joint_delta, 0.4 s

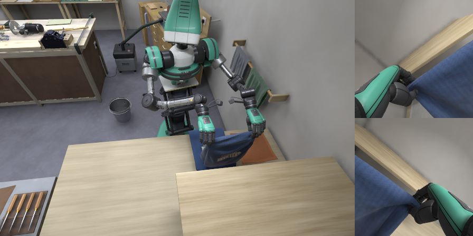R joints 66 18 -49 88 11 -83 50, 656 -76 368, 38 -6 -92, 92 -12 39, 3, tips 22 43 122, 21 63 126, 4 58 125, -12 53 122, -28 55 109. L joints 60 25 -34 85 27 -67 24, 688 158 372, 39 -5 -92, -91 12 -39, 5, tips 13 -41 122, 21 -61 125, 4 -62 126, -13 -58 122, -28 -57 109. Torso joints 332. Base. Camera 1050 -403 1126, -60 23 -77, 33 95 2

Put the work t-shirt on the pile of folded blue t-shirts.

R536458505369486561493497t498521490i499481492m501493497r500500500l500500500 L572434488323522577427495t505476489i499515494m500509497r500503499l500500500 B500500500
